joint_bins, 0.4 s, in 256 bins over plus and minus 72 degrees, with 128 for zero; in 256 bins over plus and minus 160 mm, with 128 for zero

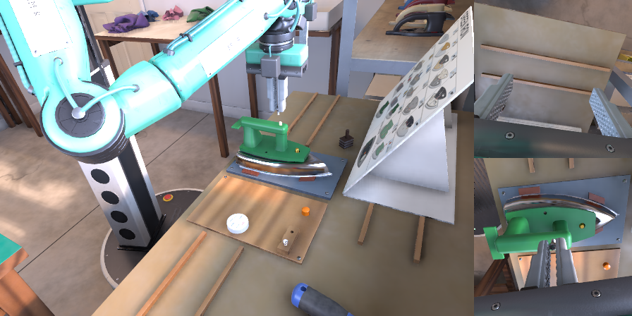R joints 26 33 -41 113 44 -108 154, 480 -196 953, -1 0 -100, 97 -26 -1, 8. L joints 82 23 -105 102 -101 74 -118, 516 44 986, -1 0 -100, 33 94 0, 91. Torso joints 802. Base. Camera 528 -794 1254, -20 79 -58, 98 17 -11

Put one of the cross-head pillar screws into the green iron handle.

121 123 125 120 117 138 130 1 128 128 128 128 128 128 128 211 128 128 128 128
